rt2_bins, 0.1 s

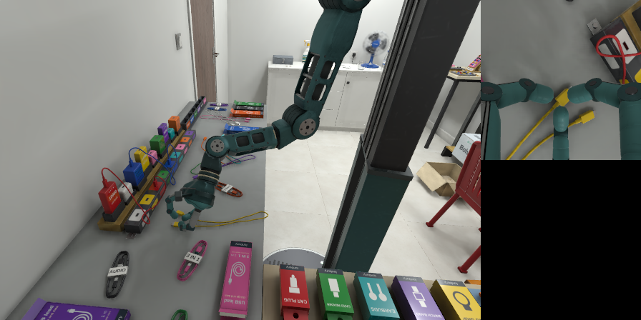R 430 306 34, 52 30 -80, 59 -80 8, 20, tips 0 -18 136, 15 9 137, -16 9 136. Base. Camera 107 762 580, 24 -81 -53, -96 -30 1

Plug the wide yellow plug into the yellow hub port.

0 128 128 124 130 128 128 220 128 128 128 128 128 128 128 128 128 128 128 128
